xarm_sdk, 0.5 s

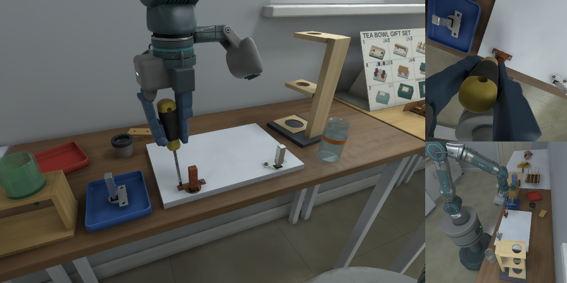R 448 70 152, 0 1 -100, -3 -100 -1, 27. Base. Camera 88 210 378, 73 -43 -53, -50 -86 1
arm.set_servo_cartesian([448.3, 70.3, 151.5, -179.7, 0.0, -1.9])
arm.set_gripper_position(253)
base.move(0.0, 0.0, 0.0)

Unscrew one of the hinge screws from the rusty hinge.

arm.set_servo_cartesian([445.0, 74.4, 159.3, -179.9, 0.1, -48.0])
arm.set_gripper_position(175)
base.move(0.1, -0.2, 0.0)
